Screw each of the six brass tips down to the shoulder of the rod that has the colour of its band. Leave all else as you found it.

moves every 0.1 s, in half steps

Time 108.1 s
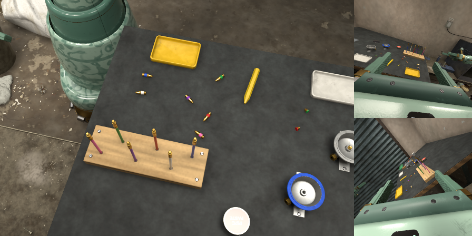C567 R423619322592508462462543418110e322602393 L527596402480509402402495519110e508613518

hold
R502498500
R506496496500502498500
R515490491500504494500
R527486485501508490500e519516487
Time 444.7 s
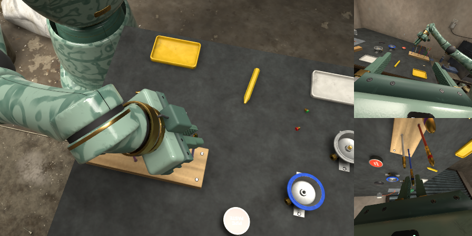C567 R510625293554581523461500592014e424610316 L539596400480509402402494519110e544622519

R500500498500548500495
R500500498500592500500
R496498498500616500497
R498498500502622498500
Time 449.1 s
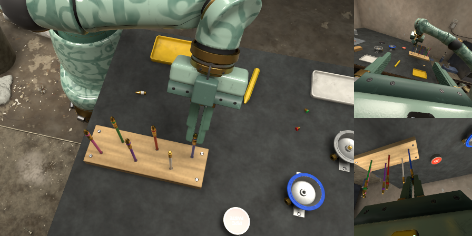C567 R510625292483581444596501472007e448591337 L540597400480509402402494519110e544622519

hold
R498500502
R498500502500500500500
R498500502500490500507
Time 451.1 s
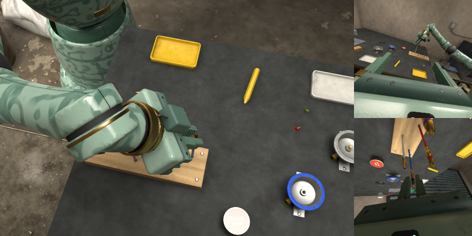C567 R510625293555581522462501593014e423609315 L539596400480509402402494519110e543622520

R500496498502590500500
R498496498502616498497
R500498500502620498500
R500498500502622498500
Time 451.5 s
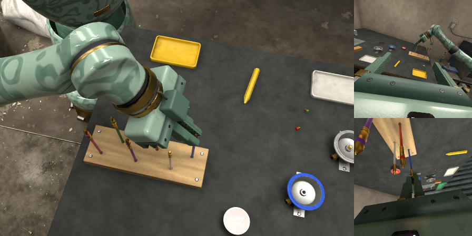C567 R510625292554581479536500593007e413606313 L539596400480509402402494519110e543622520

R500500500502622498500
R498500500502622498497
R498500500502622498500
R498500498502612498500
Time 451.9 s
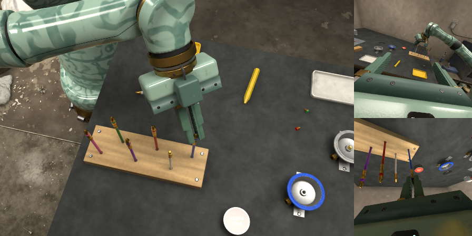C567 R510625292524581446591501541007e428592322 L539596400481509402402494519110e544622520

R498500498500602498500
R498500500500586498500
R498500500500550498500
hold
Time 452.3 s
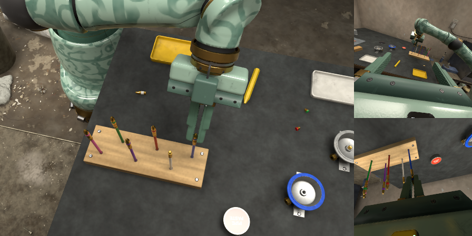C567 R510625292483581444596501472007e448590337 L540597400480509402402494519110e544622519

R498500500498500498500
hold
hold
R498500498502462500507
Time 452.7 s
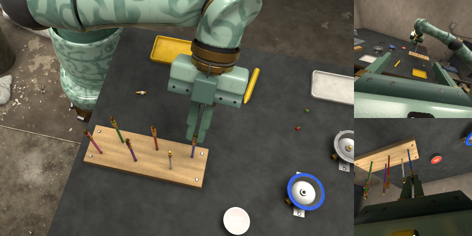C567 R510625292484581443596500472007e448590337 L539596400480509402402494519110e543622520

R498500498502422500500
R498500500500398500500e387508414
R502500504500388500500
R504498504500378500500
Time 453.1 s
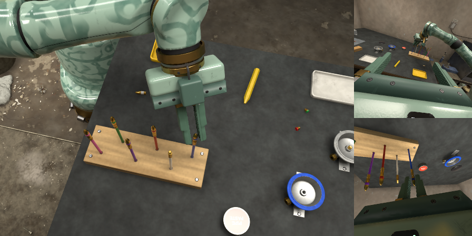C567 R510625292521581445593500536014e427593321 L539596400480509402402494519110e543622520

R500498502500376500500
R500498500498374500500
R500498502498374500500
R500498502500376500500
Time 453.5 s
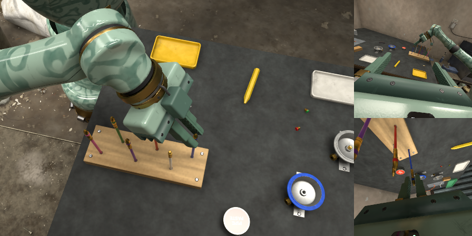C567 R510625292555582482531500595014e413607313 L539596400480509402402494519110e543622520

R500498502500384500500
R500498504500398498500
R500498504500440498500
R500498504500478498500
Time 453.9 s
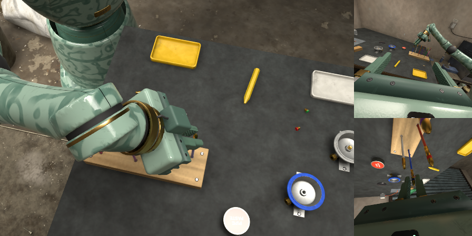C567 R510625293555581522463499593014e423609315 L539596400481509402402494519110e543622519

hold
hold
R500498498498544502495
R500498496498586502500
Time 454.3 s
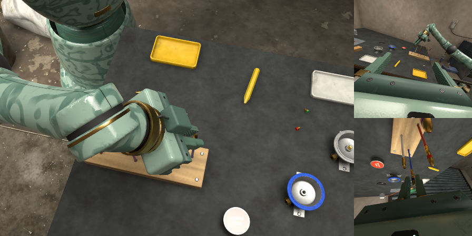C567 R510625293556581516473500596014e421609314 L539596400480509402402494519110e543622520

R496498500498610498495
R498498502500618498500
R500500502502622498500
R500498502502624498500
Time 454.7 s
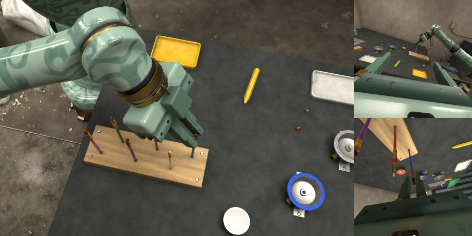C567 R510626292549581469553500585008e414603314 L539596400480509402402494519110e543622520

R498498500502624500497
R498498500502624500500
R496498500500616500500
R498498500498602498500
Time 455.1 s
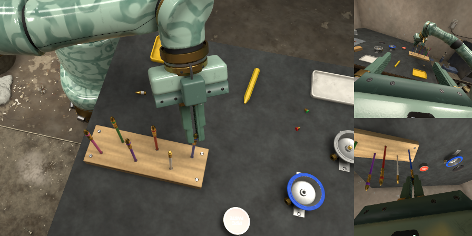C567 R510625292512582443597501523007e434590326 L539596400480509402402494519110e544622520

R498498500500588498500
R498498500500554498500
R498498500498520498500
hold
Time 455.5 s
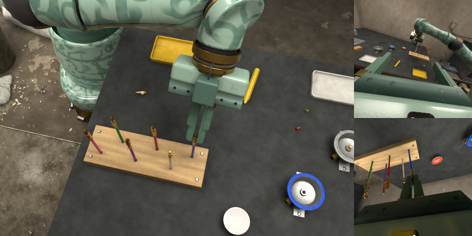C567 R510625292482581444596502472007e449590338 L539596400480509402402494519110e544622519

hold
R498498498502462500507
R498498500502426500500
R498500500500404498500e385506413
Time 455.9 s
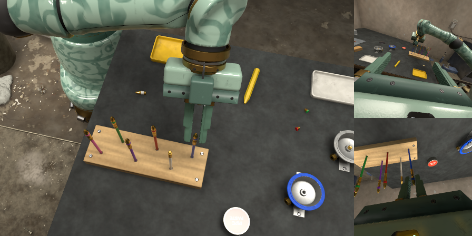C567 R509625292497581441600501496014e439589330 L539596400480509402402494519110e543622520

R502500502500390500500
R504498504500378500500
R500498502502374500500 L498498500
R498498502500372500500
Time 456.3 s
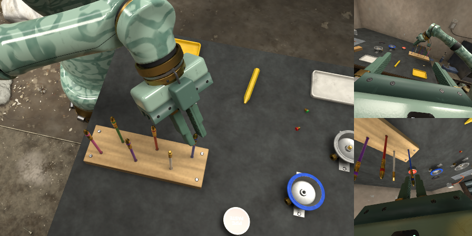C567 R510625292536581454578501563014e418599315 L539596400480509402402494519110e544622519

R500498500500374500500
R500498500500376500500
R500498502500382498500
R500498504500396498500
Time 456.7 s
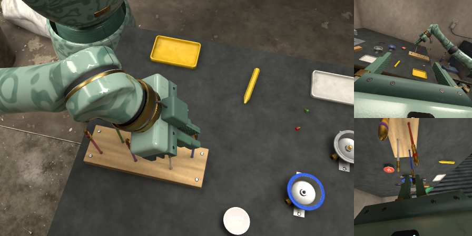C567 R510625292557582506489500599014e417609313 L539596400480509402402494519110e544622519

R500500504500438498500
R500498504500476498500
hold
hold
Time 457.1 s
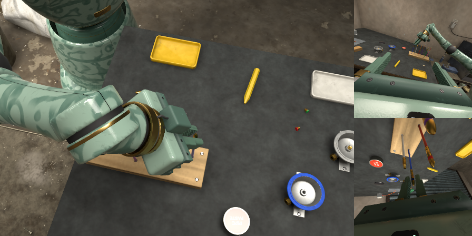C567 R510625293555581523462500592014e423609315 L539596400480509402402494519110e544622519

R500498498500548502495
R500498496500592502500
R498498498500614498497
R500498500500620498500
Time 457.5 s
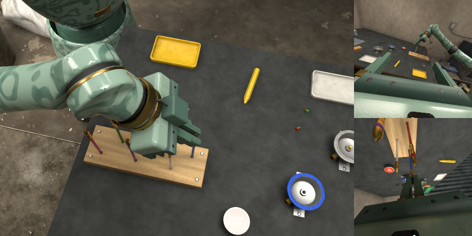C567 R510625293557582492513501599008e414608313 L539596400480509402402494519110e544622519

R498498500502624498500
R498500500502622498497e546422533
R498500500502622498500
R498500500502622498500
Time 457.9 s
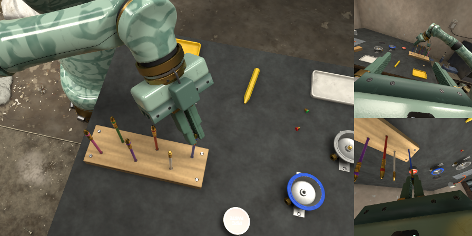C567 R510625292535581453579501561007e422593319 L539596400480509402402494519110e544621520

R498500500502614498500
R498500500500602496500
R498500500500584496500
R498500500500550498500
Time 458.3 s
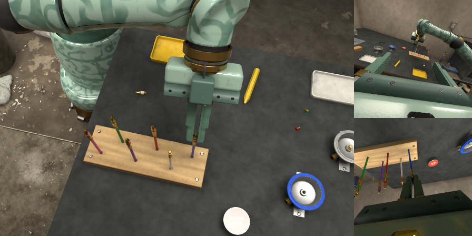C567 R510625292491581442599501486007e445588335 L539596400480509402402494519110e544622520

hold
hold
hold
R498500498500462498507
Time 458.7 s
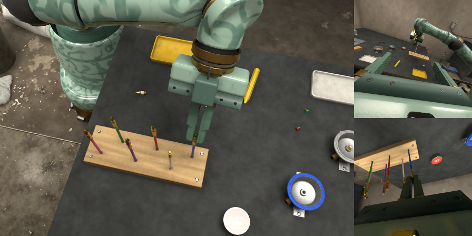C567 R510625292483581444596501472007e448589338 L539596400480509402402494519110e543622520

R500500500500426500500
R498498500500402500500
R502500504500388500500
R502498504500380498500
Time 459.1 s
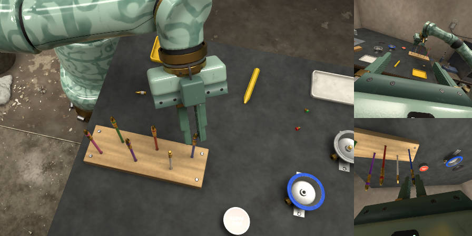C567 R510626292519581445594501534014e427591322 L539596400480509402402494519110e543622520

R500496502500376498500
R500496500500374500500
R500496500498374500500
R500496502498376498500
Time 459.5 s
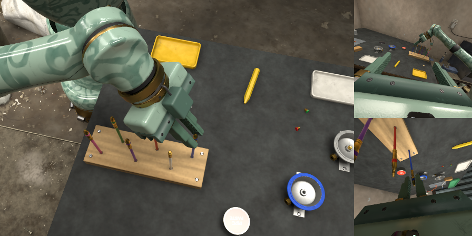C567 R510626292554582481533500594014e413605313 L539596400480509402402494519110e543622520

R500496502500380498500
R502498504500396498500
R502500504498436498500
hold
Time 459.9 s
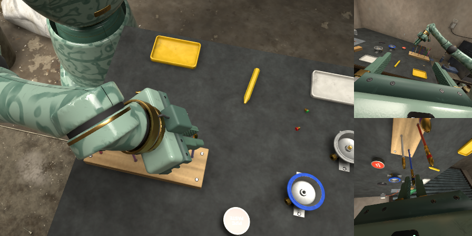C567 R510626293554581521464500593014e423608315 L539596400480509402402494519110e543622520

hold
R498498500500502500500
R498498500500510500495
R498498500500548500500
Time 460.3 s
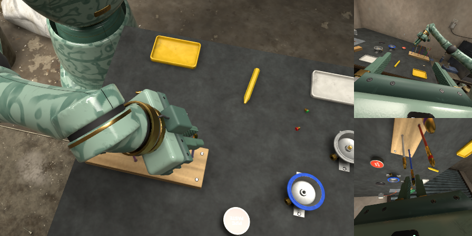C567 R510625293555581521465500594008e422608315 L539596400480509402402494519110e543622520

R498496500502586498497
R498498500502608498500
R498498500502614498500
R498498500502618498500
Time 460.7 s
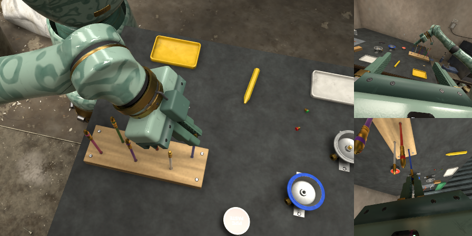C567 R510625292555581479534501594007e412605313 L539596400480509402402494519110e543622520

R498498500504620498500e546422531
R498500500504620498500
R496500500502624498500
R496500500500614498500
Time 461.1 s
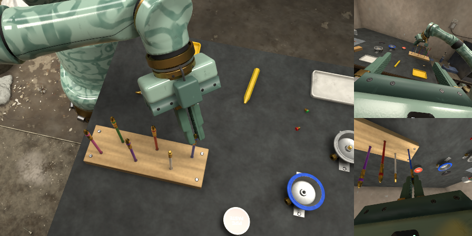C567 R510625292519581445594500533007e427590322 L539596400480509402402494519110e544622520

R496500500500606498500
R498500502500588498500
R498500502500552498500
R498500502500518498500
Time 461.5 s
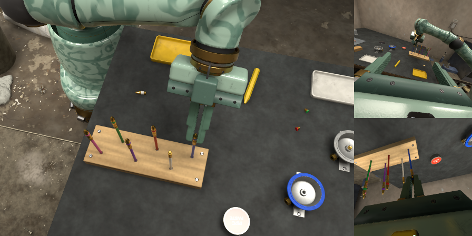C567 R510625292483581443596501472007e448589338 L540597400480509402402494519110e544622519

hold
hold
R498500500500460500507
R498500500500422500500
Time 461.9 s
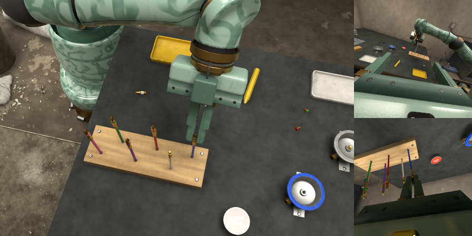C567 R510625292488581442598500480007e444588335 L539596400480509402402494519110e543622519

R498500500502400500500
R498500502502388502500
R500500504500378502500
R500496502498374502500
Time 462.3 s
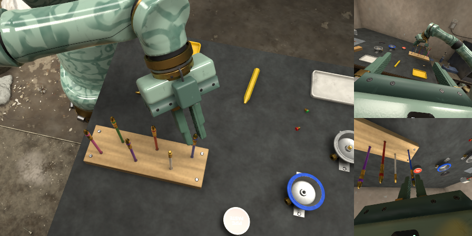C567 R510626292532581451584500555014e421594318 L539596400480509402402494519110e543622520

R500496502498374502500
R500498500500378500500
R500498500500380498500
R500498500500388498500
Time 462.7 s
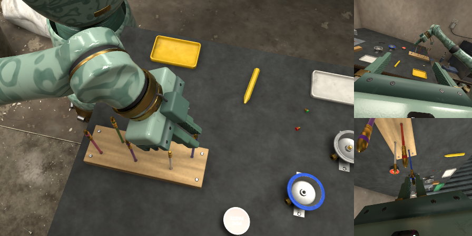C567 R510625292558581494510500599014e413607313 L539596400480509402402494519110e543622520

R500498504498398498500
R500500504498434498500
R500500504500476500500
R498498502500496500500
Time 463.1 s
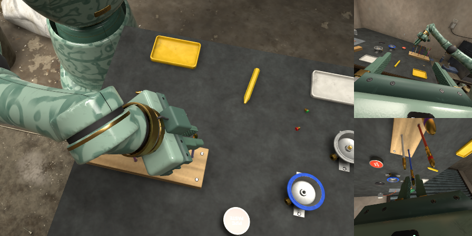C567 R510626293555581523462499593014e423608315 L539596400480509402402494519110e544622519

hold
hold
R500498498498546502495
R500498496498592502500
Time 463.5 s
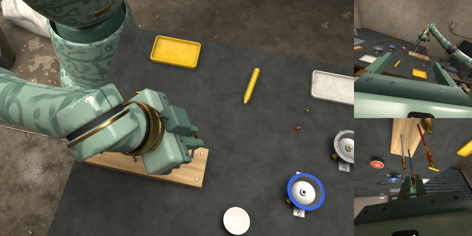C567 R510626293556581516473500596014e420608314 L539596400480509402402494519110e543622520

R498496500500612500495
R498498502500616498500
R500500502500618498500e513438515
R500500502502622498500
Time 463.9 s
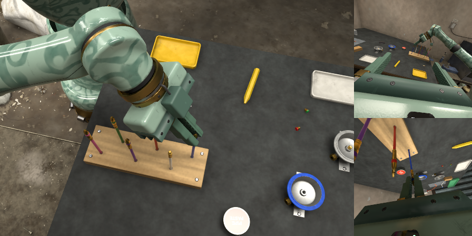C567 R510626292552581474543501590008e414601314 L539596400480509402402494519110e544622520

R498498500502624498497
R498498500502624500500
R496496500500616500500
R498496500500602498500
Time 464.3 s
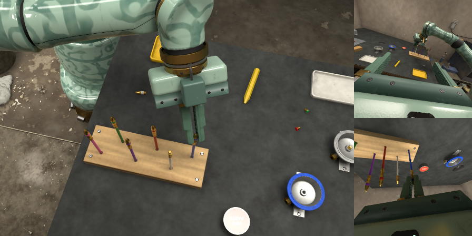C567 R510626292507581442599501514007e433588326 L539596400481509402402494519110e544622519

R498496500500588498500
R498496502498554498500
R498496502498520498500 L498498502
hold
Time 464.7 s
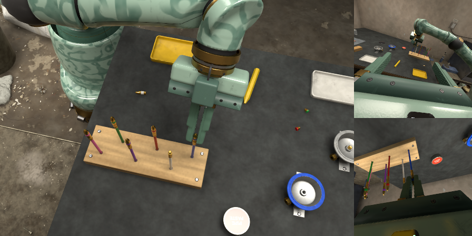C567 R510626292483581444596501471007e448589338 L539596400480509402402494519110e544622519

L498498502
R498496500500492500507
R498496500500462500500
R500498502500428500500
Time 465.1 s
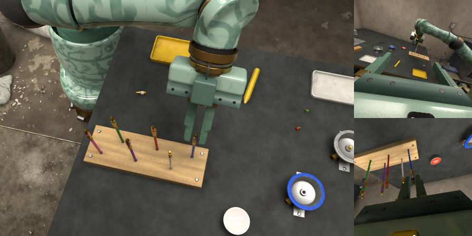C567 R510625292489581442598501482014e444588335 L539596400480509402402494519110e544622519

R500500502500406500500e390498422
R502500502502390500500
R502498502502382500500
R500498502500378500500
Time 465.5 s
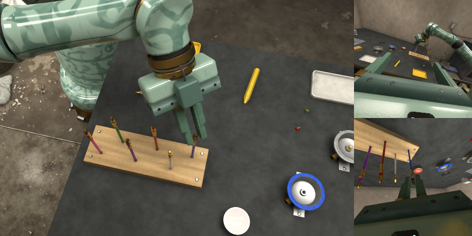C567 R510626292525581448590501544014e422592319 L539596400480509402402494519110e544622519

R500498502500376500500
R500498500500378500500
R500500500500380498500
R500500500500384498500
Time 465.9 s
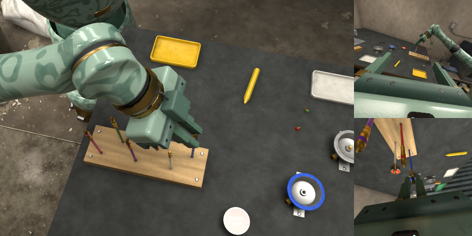C567 R510625292557582492514500599014e413606313 L539596400480509402402494519110e544622519

R500500502500392498500
R500500504500430498500
hold
R498498502498496500500
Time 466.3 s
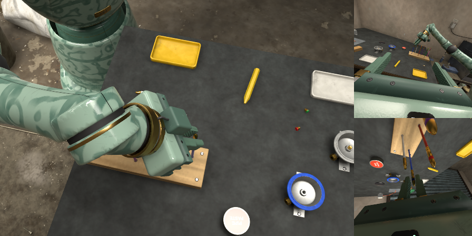C567 R510626293555581523462500593014e422608315 L539596400480509402402494519110e544622519

hold
R500498500500508500495
R500498500500544502500
R500498500500584500497
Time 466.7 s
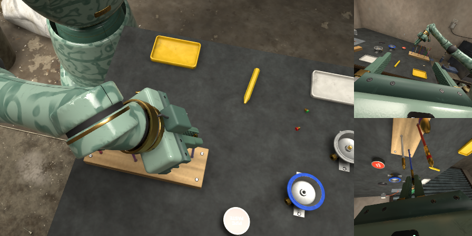C567 R510626293556581515473500596009e419608314 L539596400480509402402494519110e544622519

R498498500500608498500
R498498500502614498500
R498498500502616500500
R498500502504620500500e548424533
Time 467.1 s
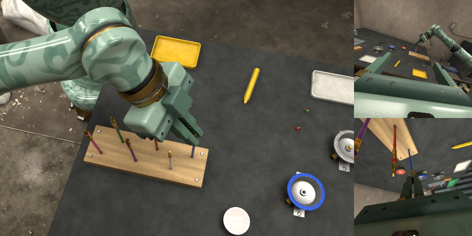C567 R510626292553581475542501591007e414601314 L539596400480509402402494519110e544622519

R498500502504622498500
R498500502502622498500
R498500502500616498500
R498500502500602498500
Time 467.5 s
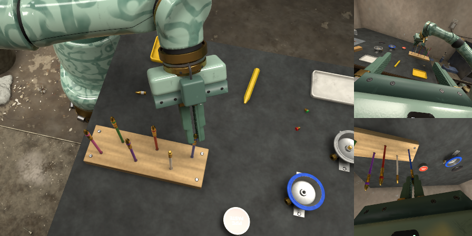C567 R510625292514581443597501525007e433587326 L539596400480509402402494519110e544622519

R498500502500590498500
R498500502500558498500
R498500502500522498500
R498500502
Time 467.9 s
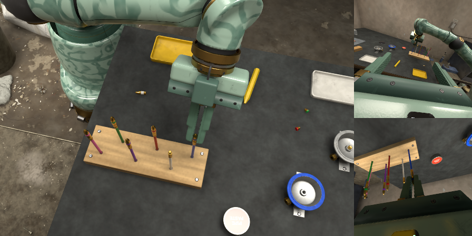C567 R510625292483581444596501472007e448588338 L539596400480509402402494519110e544622519

hold
R498500502500496500507
R498500500500466500500
R500500502500432500500
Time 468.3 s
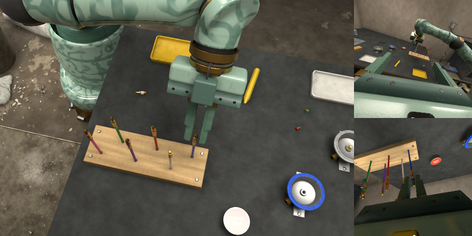C567 R510626292488581443598501481014e445587335 L540596400480509402402494519110e544622519

R498496502500408500500
R500498502500392500500
R502498500500382500500e388550426
R502498500500376500500
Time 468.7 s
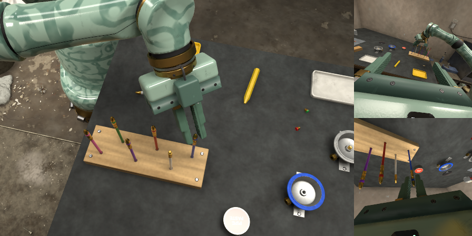C567 R510626292529581450586501551014e422592319 L539596400480509402402494519110e544622519

R500498500500374500500
R500498500500376500500
R500498500498380500500
R500498502498384500500
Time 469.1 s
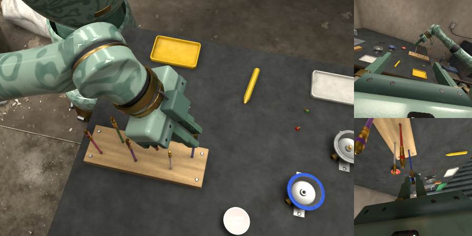C567 R510626293557582491514500599014e413605313 L539596400480509402402494519110e544622519

R500500502500392500500
R500500502500428498500
R500500504500470498500
R498498502
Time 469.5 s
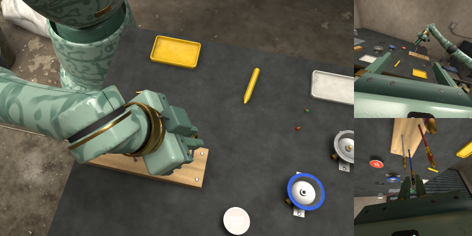C567 R510626293554581522462500592014e422608315 L539596400480509402402494519110e544622519

hold
R500500500498506500495
R500498498500542500500
R500498498500584500497
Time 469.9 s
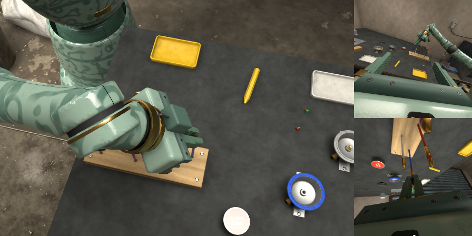C567 R510626293556581516473500596009e419608314 L539596400480509402402494519110e544622519

R498496498500608500500
R498498500502616498500e470448502
R498498500502618498500
R496498502502620498497
